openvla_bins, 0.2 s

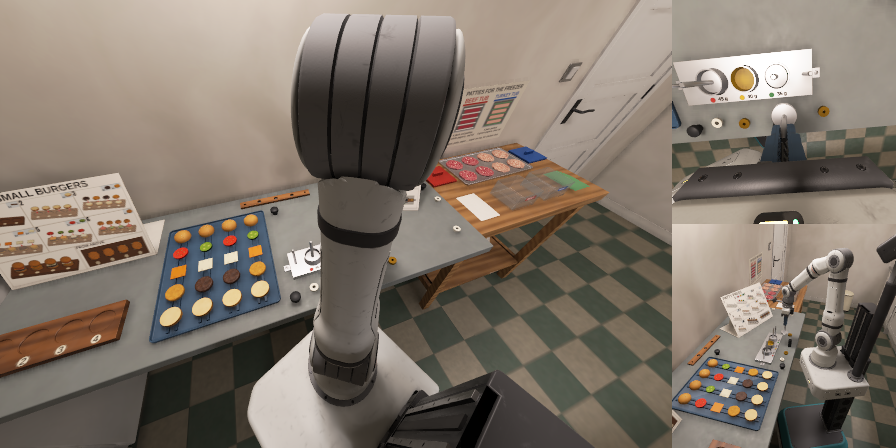R 93 33 684, 1 67 74, 94 -25 22, 9. Base. Head -43 47. Camera 690, 0 -68 -73

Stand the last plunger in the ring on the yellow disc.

89 119 136 128 128 128 0 128 128 128 128 128
